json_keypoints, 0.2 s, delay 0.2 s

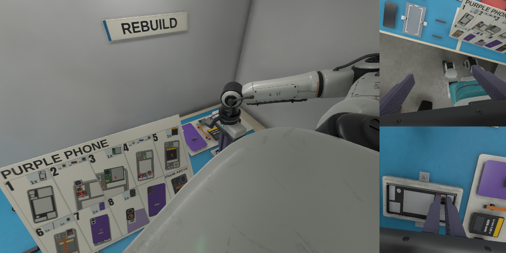R 267 -457 39, -6 2 -100, 92 -39 -6, 10. L 329 176 509, 0 0 -100, 0 -100 0, 128. Base. Head -51 44. Camera 122 -64 562, 45 -56 -69, -78 -63 0
{"right": {"points": [273.5, -458.9, 158.9, 252.9, -451.2, 39.9, 280.9, -463.0, 38.2]}, "left": {"points": [328.6, 176.3, 629.3, 328.5, 102.5, 509.2, 328.5, 250.5, 509.4]}, "base": [0.0, 0.0, 0.000], "head": [-0.891, 0.768]}

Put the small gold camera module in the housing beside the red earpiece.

{"right": {"points": [273.5, -459.2, 154.9, 253.4, -451.6, 36.0, 280.0, -462.8, 34.3]}, "base": [-0.3, 0.0, 0.000]}
